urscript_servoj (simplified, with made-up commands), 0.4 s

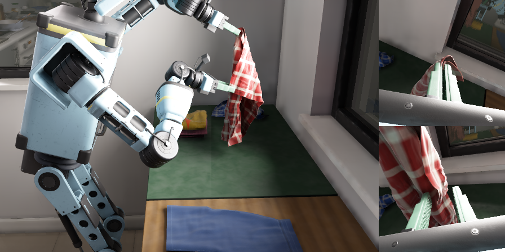R joints 60 11 -54 120 -8 -84 47, 534 0 1091, 92 22 -32, 24 -97 0, 36. L joints 146 14 -104 100 67 -88 98, 559 53 1286, 84 21 -50, 25 -97 0, 2. Torso joints 475. Base. Camera 301 -1441 1533, 6 92 -38, 100 -6 0
right: servoj([1.0517, 0.2001, -0.9376, 2.0947, -0.1344, -1.4661, 0.8230])
right: rq_move(171)
left: servoj([2.5467, 0.2443, -1.8148, 1.7401, 1.1643, -1.5370, 1.7191])
left: rq_move(249)
set_torso([0.475])
set_base([0.000, 0.000, 0.0000])

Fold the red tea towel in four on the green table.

right: servoj([1.0600, 0.1887, -0.9327, 2.0273, -0.1291, -1.4095, 0.8223])
left: servoj([2.5471, 0.2437, -1.8147, 1.7403, 1.1644, -1.5382, 1.7204])
left: rq_move(255)
set_base([0.000, 0.000, 0.0002])
